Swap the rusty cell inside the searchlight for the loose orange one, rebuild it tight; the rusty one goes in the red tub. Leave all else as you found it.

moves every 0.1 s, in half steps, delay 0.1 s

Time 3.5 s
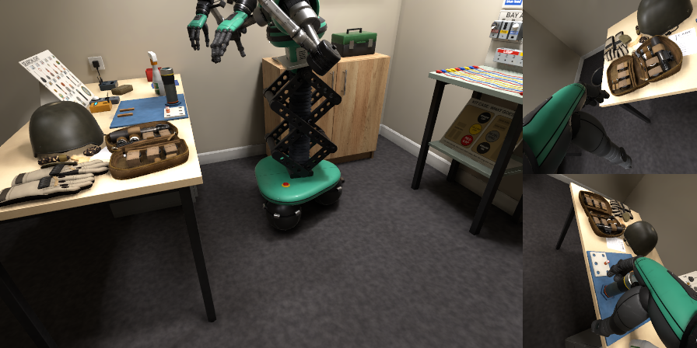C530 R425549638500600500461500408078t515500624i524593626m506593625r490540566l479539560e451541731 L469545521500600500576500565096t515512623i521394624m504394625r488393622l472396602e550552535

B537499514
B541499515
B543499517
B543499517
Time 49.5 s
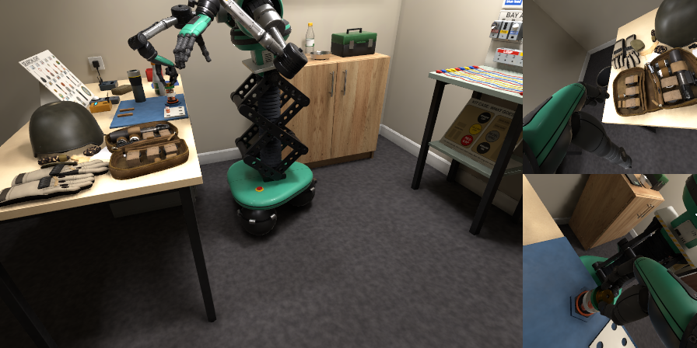C530 R385585618501600499573500568020t516529624i524563626m506565626r490543556l478542550e402519671 L443545507500600500568500573096t515512623i521394624m504394625r488393622l472396602e524552530

Rt500498500i500502500m500502500
R499500502502498501500t500497500i500503500m500503500
Rt500492500i499510499m500509499r500499502l500499501
R499500502500500500500t500491500i499510500m500512499r500498506l501498505
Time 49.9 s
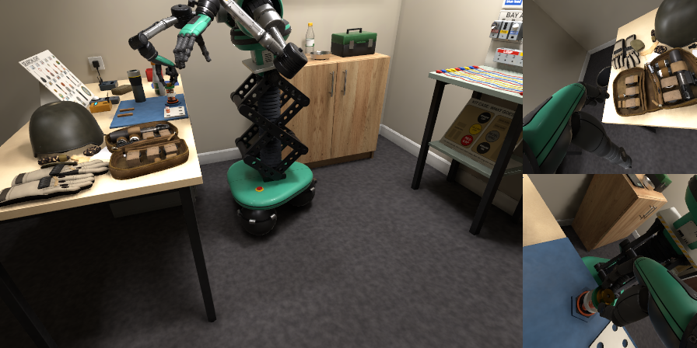C530 R385585618500600500572500569029t516525624i524568626m506570626r490543556l478542551e402519671 L443545507500600500568500573096t515512623i521394624m504394625r488393622l472396602e524552530

R500500500i500507500m501508499r500498504l501499504
Rm500502500r500498506l501499505
Rm500498501r500499505l500499504
Rl500499504
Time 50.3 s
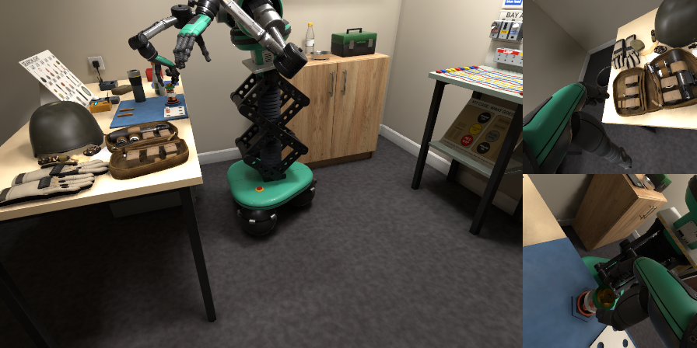C530 R385585618500600500572500569042t516519624i524575626m506577625r490540564l478539557e402519671 L443545507500600500568500573096t515512623i521394624m504394625r488393622l472396602e524552530

R501500498m500499500r500500502
hold
Rr500500501
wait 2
R502498501500544500500e494500522
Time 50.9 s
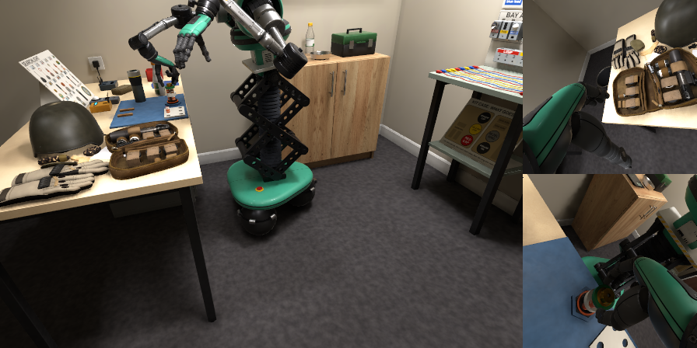C530 R385586618500600500572500569042t516518624i524575626m506576625r490540566l478539559e402519671 L443545507500600500568500573096t515512623i521394624m504394625r488393622l472396602e524552530

R503498503500590500500
R502496504498616499500e478508577
R503496505498616499500
R502494504498616499500e484500609
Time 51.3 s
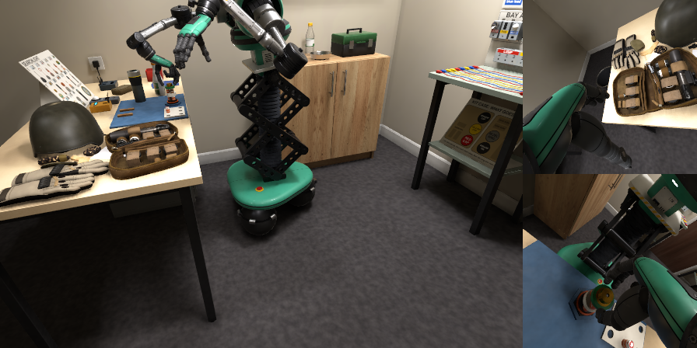C530 R385585618499600500598501518042t516518624i524575626m506576625r490540566l478539559e399520684 L443545507500600500569500573096t515512623i521394624m504394625r488393622l472396602e524552530

R505496504498618499500
R503496503497618497500e501490620
R503498503497618497500
R502496501498618499500e515470604
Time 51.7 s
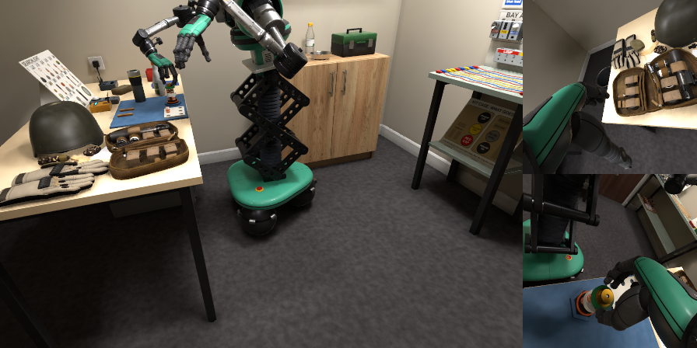C530 R386585619499600501581501441042t516518624i524575626m506576625r490540566l478539559e398518706 L443545507500600500569500573096t515512623i521394624m504394625r488393622l472396602e524552530

R504498501497614500500
R504496498497600500500e516442557
R505496497496582499500e513430528
R503496497497572500500
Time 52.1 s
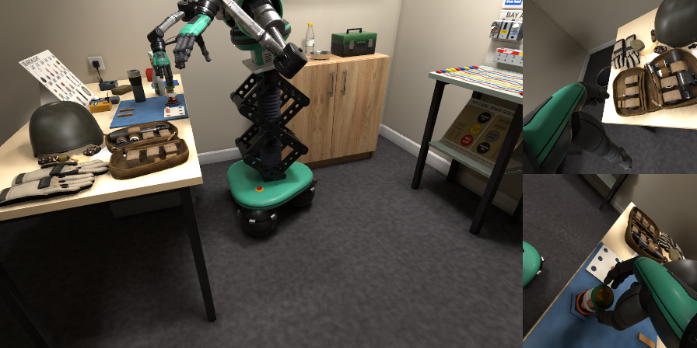C530 R386585619500600501520501402042t516518624i524575626m506576625r490540566l478539559e401507718 L443545508500600500568500573096t515512623i521394624m504394625r488393622l472396602e524552530

R504500498498566499500
R504498498498560499500e506444487
R506500500498556499500e504484498 Le497502500
R503500500500556500500e498524511
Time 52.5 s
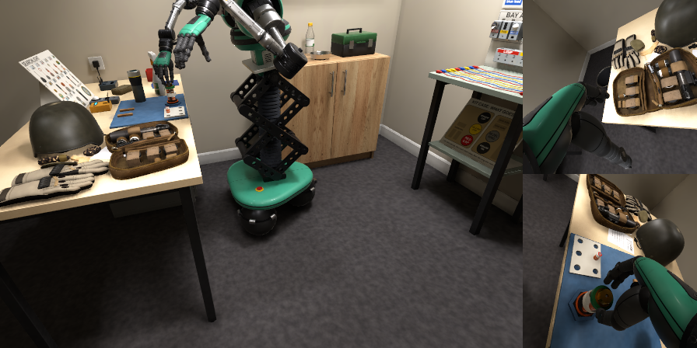C530 R387585619500600500477500403042t516518624i524575626m506576625r490540566l478539559e403497716 L443545507500600500568500573096t515512623i521394624m504394625r488393622l472396602e523552530

R500498500500566500500
R498500499500582500500
R498500496500598500500t499500500e485528460
R500500494500608500500
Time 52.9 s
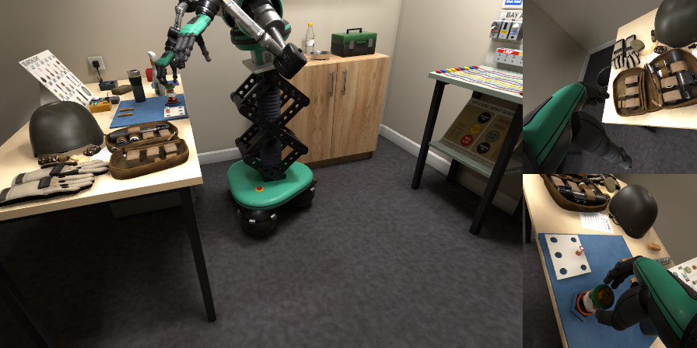C530 R387585619501600500433500426042t516518624i524575626m506576625r490540566l478539559e401504715 L443545508500600500569500573096t515512623i521394624m504394625r488393622l472396602e523552530

R500498494500614500500e481518409
R498502496500616500500
R497502497503618500500e490524393
R497502497504618498500
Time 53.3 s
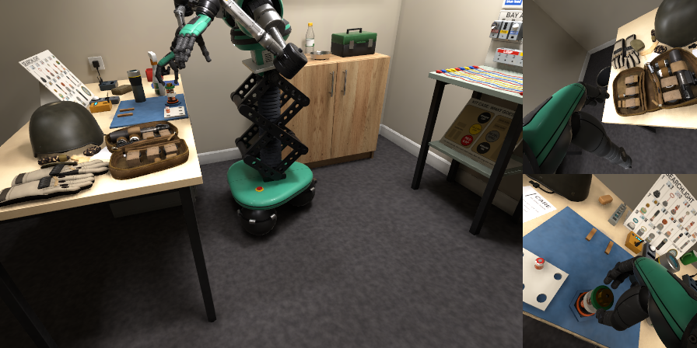C530 R386585618500600498400500494042t515518624i524575626m506576625r490540566l478539559e398508697 L443545507500600500568500573096t515512623i521394624m504394625r488393622l472396602e524552530

R498502499504616498500t500504500i500495500m500496500e505534400
R498504499501616498500t500505500i500494500m500495500
R498502499501616498500t500505500i500494500m500495500e514538424
R499504502503618497500t500504500i500493500m500495500e515532431
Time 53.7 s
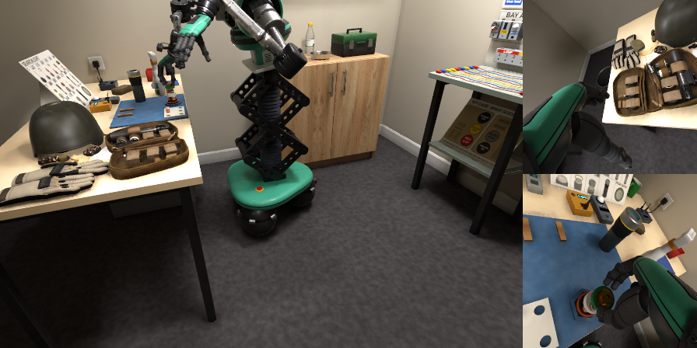C530 R385585617499600499427500568034t515522624i524570626m506572625r490540566l478539559e399516680 L443545507500600500568500573096t515512623i521394624m504394625r488393622l472396602e524552530

R499502502503604497500t500504500i500493500m500495500
R500502500501562498500t500504500i500493500m500495500
Rt500505500i500493500m500495500
R502500501500500500500t500505500i500497500m500500499
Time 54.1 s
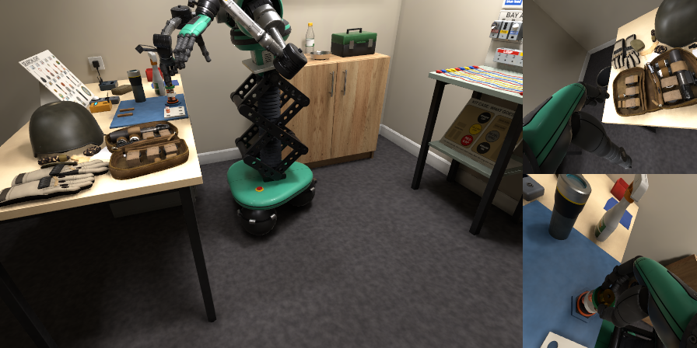C530 R385586617500600500476500597022t515527624i524562626m506566626r490540566l478539559e401520673 L443545507500600500568500573096t515512623i521394624m504394625r488393622l472396602e523552530

R502500501500496500500t500505500i499499499m500501500
R500500500500496500500t500503499i499495498m500497499
R500500500500496500500t500506498i499492498m500494499r500500498l501500498
Rt500508497i499491498m500493498r500500497
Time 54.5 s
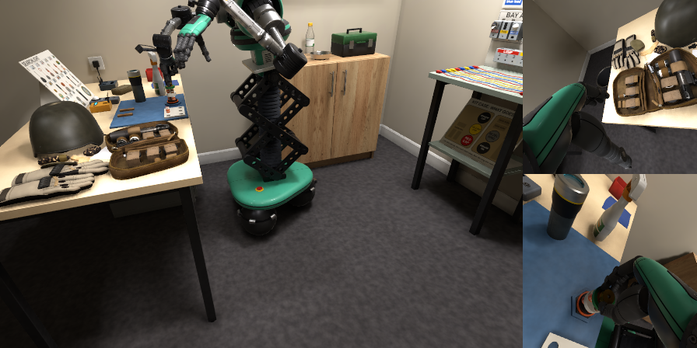C530 R385586617500600500475500597019t515529625i524561626m506565625r490540566l478539559e401520674 L443545507500600500568500573096t515512623i521394624m504394625r488393622l472396602e523552530

R503500500500484500500l501501497
R504500498500444500500t500509498m500496499r500500497
R504498498499404502500t500510498r500500497l501501498e487462545
R506498500499384502500t500511497m500495498r500500497l500500498
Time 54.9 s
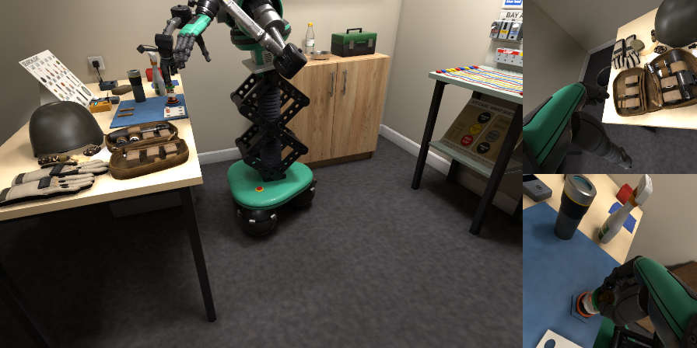C530 R385586617500600500452500588017t515529624i525559626m506564625r490540562l479540556e399516678 L443545507500600500569500573096t515512623i521394624m504394625r488393622l472396602e523552530

R506498500500380500500t501512497i498493498m500494498r500500497l500500498e489452567
R504498501500380500500l500500498
R506498502500380500500r500501497l500501498e496460592
R505498504499382502500l500501498
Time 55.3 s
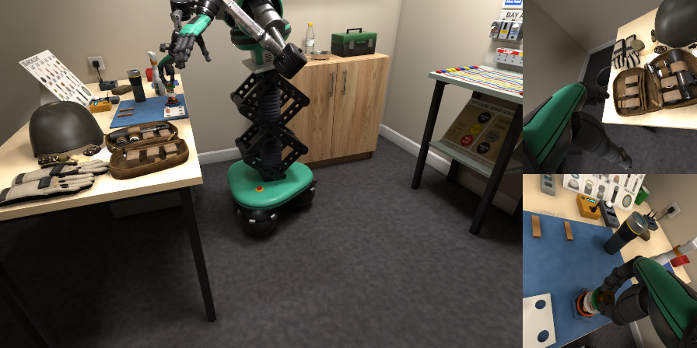C530 R386586617500600500403500524017t516530624i524559626m506564625r490540559l479540553e398508693 L443545507500600500569500573096t515512623i521394624m504394625r488393622l472396602e524552530

R505498504499388502500e508472597
R503498505500394500500
R502498504500400500500t500512496r500501499l500501499e516480578
R502498504498406499500
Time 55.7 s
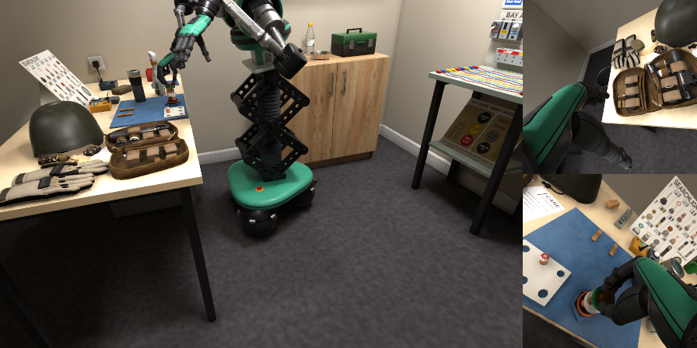C530 R387586618500600501413500450016t516530624i524559626m506564625r490541557l478541552e400503711 L443545507500600500569500573096t515512623i521394624m504394625r488393622l472396602e524552530

R500498506498412499500
R499500504497420500500m500493497r500502499e513470525
R497500503497428500500
R496498502500436500500e504470493
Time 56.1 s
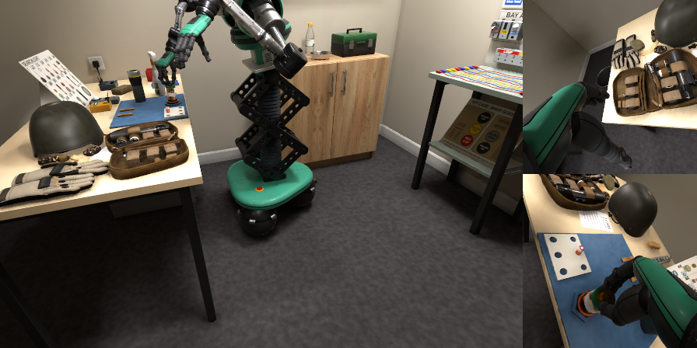C530 R387586619500600500456500410016t515530624i524559626m506564625r490543556l478542551e402497716 L443545507500600500568500573096t515512623i521394624m504394625r488393622l472396602e524551531

R494498500500442500500e498516506
R494498500499444502500e494560524
R495498503498440499500e493592529
R496496505500426500500
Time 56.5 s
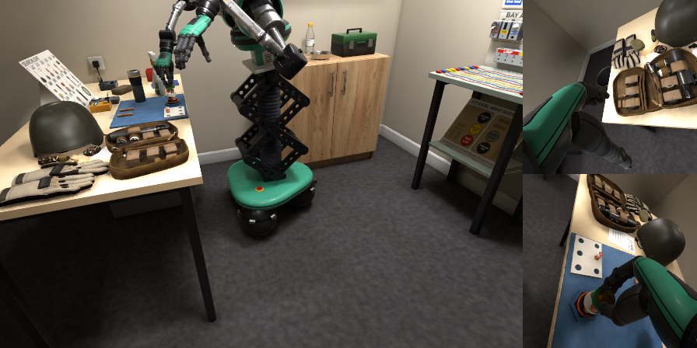C530 R387586618500600501495501400016t515530624i524559626m506564625r490543556l478542551e402506719 L443545507500600500568500573096t515512623i521394624m504394625r488393622l472396602e523552530

R497498503500414500500
R497498500499406502500
R496500499500400500500e486540434
R497500500500394500500
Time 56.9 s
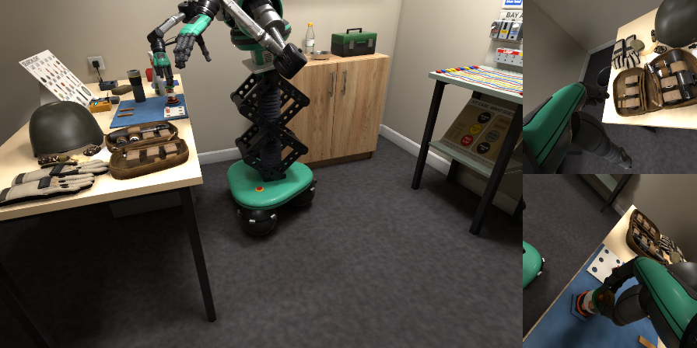C530 R386586619500600500552500414016t515530624i524559626m506564625r490543556l478542551e399519712 L443545507500600500568500573096t515512623i521394624m504394625r488393622l472396602e523552530

R496498499502388501500e488514393
R497500497502384501500
R497500497502380501500e502498377
R498500496502380501500e511488379
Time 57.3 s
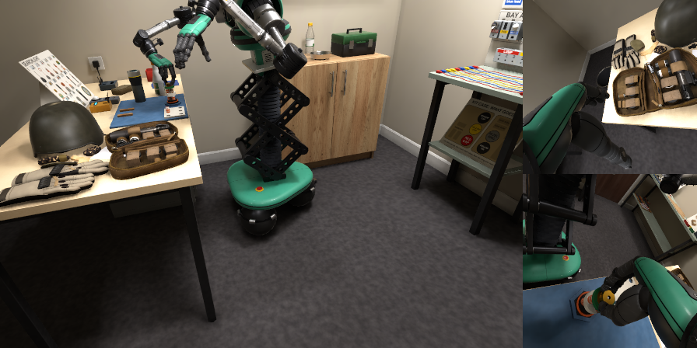C530 R386586619501600499597499475016t515530624i524559626m506564625r490543556l478542551e398522691 L443545508500600500569500573096t515512623i521394624m504394625r488393622l472396602e524552530

R498498496502380504500
R498498496502380504500e522482405
R498500496502396504500t499507499i499496499m500496499
R497498497502438504500t500501500i500499500m500499500
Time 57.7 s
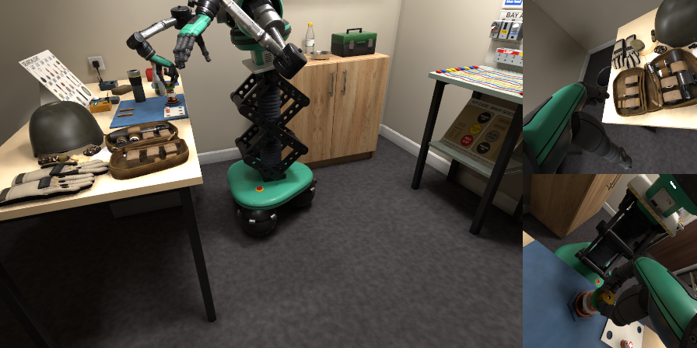C530 R386585618502600499584499554016t515530624i524559626m506564625r490543556l478542551e401518673 L443545507500600500569500573096t515512623i521394624m504394625r488393622l472396602e524552530

R497500500502476504500t500499500i500501500m500501500
R497500500502494504500i500501500m500502500
R498500499502496501500t500499500i500502500m500502500
R498500499502498501500t500498500i500502500m500502500
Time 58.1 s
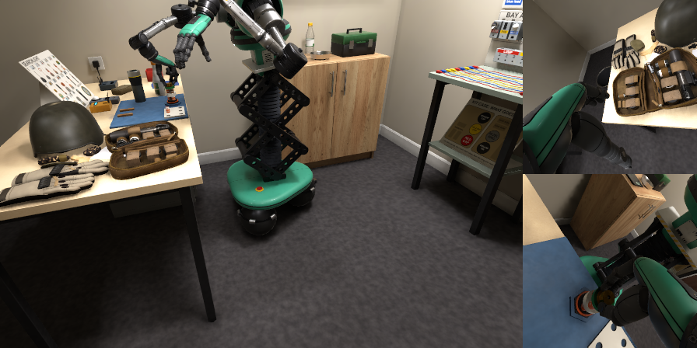C530 R385585618500600499573500569020t516528624i525561626m506566626r490543556l478542551e402518671 L443545508500600500569500573096t515512623i521394624m504394625r488393622l472396602e524552530

Rt500493500i500510499m500507500r500498502l500499502
Rt499490500i500517498m500510500r500499504l500499503
Rt499493500i499517498m500507500r500498507l501498506
Ri499507500m500502500l500499504
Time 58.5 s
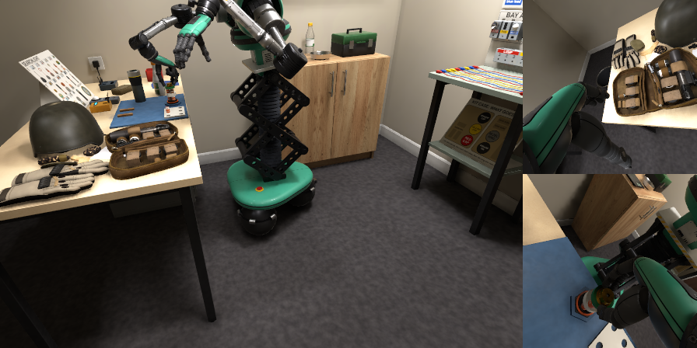C530 R385585618500600500572500569039t515520624i525574625m506575626r490542559l478541553e402518671 L443545507500600500568500573096t515512623i521394624m504394625r488393622l472396602e524552530

Ri499499501r500500503l500500503
Ri500496501r500500502l500500502
R500498503i500497500r500500502
hold
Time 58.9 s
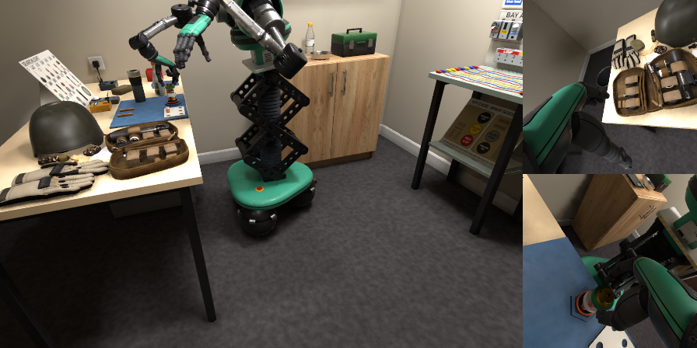C530 R385585618500600500572500569042t515518624i524576626m506575626r490541564l478540558e402518671 L443545507500600500568500573096t515512623i521394624m504394625r488393622l472396602e524552530

Rr500499502l501500501
R500500500
hold
R500500500500502500500l500499501
R500498500500536500500
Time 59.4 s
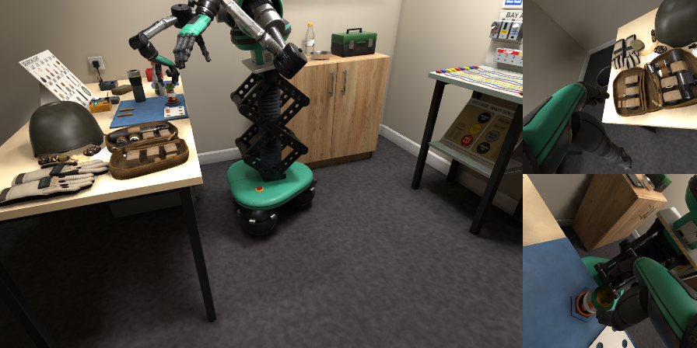C530 R385585618500600500573500569042t515518624i524575625m506575626r490540566l479540559e402518671 L443545507500600500569500573096t515512623i521394624m504394625r488393622l472396602e524552530

R500498503500580500500e487508542
R499498504498608499500
R500496506498616499500e479504591
R502496504498618499500
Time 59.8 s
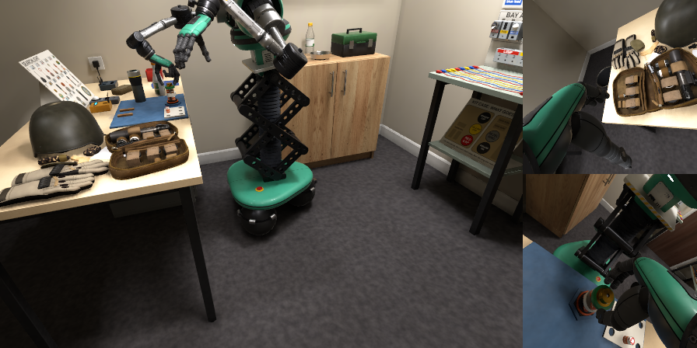C530 R385585619499600500599501512042t515518624i524575625m506575626r490540566l479539560e399520683 L443545507500600500569500573096t515512623i521394624m504394625r488393622l472396602e524552530

R503494503498618499500e489494615
R504496501498616499500
R503496503498616499500e507484616
R503498503497618497500
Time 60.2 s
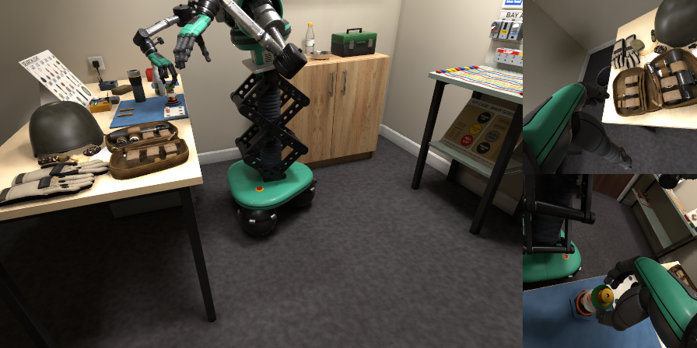C530 R386585619499600501577501437042t515518624i524575625m506575626r490540566l479539560e398518705 L443545507500600500568500573096t515512623i521394624m504394625r488393622l472396602e524552530

R504498501496616499500e519460594
R506498500497602500500
R504496498497586500500e513430530
R503498497497574500500
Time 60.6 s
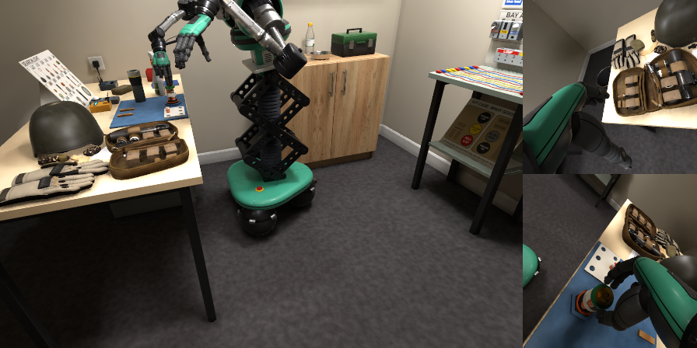C530 R386585619500600501517501401042t515518624i524575625m506575626r490540566l479539560e401508718 L443545508500600500568500573096t515512623i521394624m504394625r488393622l472396602e524552530

R503498497497566500500
R504500498498560499500e509432481
R506498500501556498500e505468491 Le500500500
R506500500501556498500e500512506
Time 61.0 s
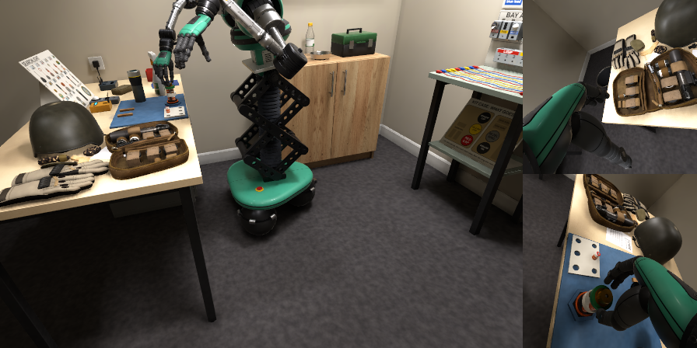C530 R387585619500600501474501403042t515518624i524575625m506575626r490540566l479539560e403496716 L443545507500600500568500573096t515512623i521394624m504394625r488393622l472396602e524552530

R501500498500564500500
R498500499500580500500
R498500496500594500500
R498498496500606500500e482524442
